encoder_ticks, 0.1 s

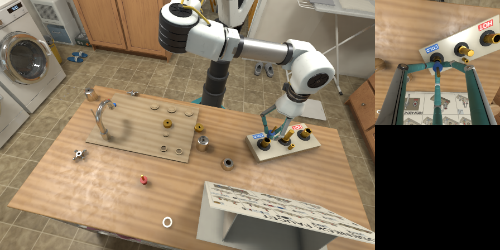R joints 86 53 -95 109 84 -80 38, 568 -245 114, 3 3 -100, 95 32 4, 14, tips 0 -15 199, 12 8 199, -10 6 199. Torso joints 427. Base. Camera 699 -757 698, -47 36 -81, 55 83 5
3027,2651,968,3291,3000,1133,2479,14,0,-15,199,12,8,199,-10,6,199,427,0,0,2048

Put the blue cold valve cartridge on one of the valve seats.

3023,2649,967,3289,2996,1138,2480,0,0,-5,196,-3,-2,193,3,0,194,427,0,0,2048
